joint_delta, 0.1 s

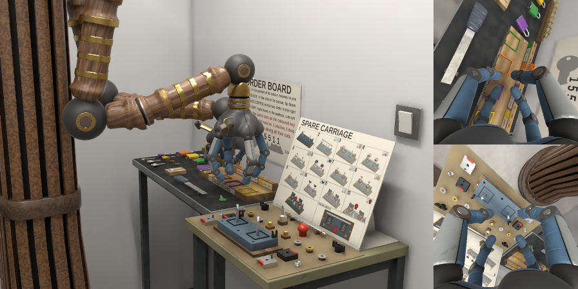R joints 13 -18 -1 130 0 -111 -97, 374 -305 184, 0 0 -100, 10 100 0, 78, tips 0 -49 179, 49 0 179, 0 48 179, -48 0 179. L joints -17 5 -23 86 -37 -97 -67, 555 93 98, 31 55 -77, 14 78 61, 39, tips 0 29 179, 29 0 179, 0 -29 179, -29 0 179. Torso joints 679. Base. Camera -354 -1538 598, 46 86 -23, 88 -47 0

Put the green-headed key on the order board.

R500500500500500500500501t500500500i500500500m500500500r500500500 L503510516510564478551499t500500500i500500500m500500500r500500500 B500500500
